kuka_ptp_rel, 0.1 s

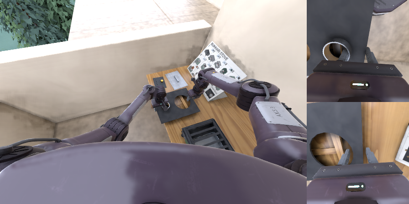R joints 69 27 -104 42 -58 5 -92, 586 -291 33, 3 2 -100, 36 -93 -1, 50. L joints 28 -8 -26 53 -52 -81 -80, 484 -26 29, -6 -1 -100, -35 94 1, 48. Torso joints 722. Base. Camera 124 1 756, 50 2 -87, 4 -100 0

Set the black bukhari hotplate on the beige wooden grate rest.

R: PTP_REL {A1 0.00, A2 -0.06, A3 -0.02, A4 -0.12, A5 -0.02, A6 0.06, A7 -0.03}
L: PTP_REL {A1 0.05, A2 -0.02, A3 0.03, A4 -0.07, A5 0.01, A6 0.00, A7 -0.03}
L: GRIP(70.3)
